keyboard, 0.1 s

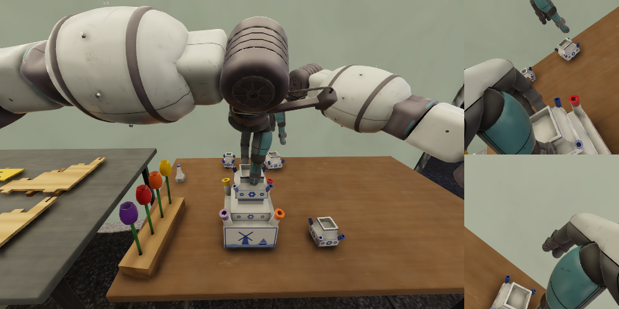R 184 280 711, 0 100 0, -17 0 99, 119, tips 21 -14 152, 30 130 154, 6 130 155. L 49 233 365, -1 100 0, 0 0 -100, 48, tips 22 -24 153, 29 -92 155, 6 -93 154. Head 10 28. Camera 1245, 0 47 88, 100 0 0

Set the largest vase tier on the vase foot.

L> f2 x13 thumb -1 8 1 index 1 -5 0 middle 0 -3 1
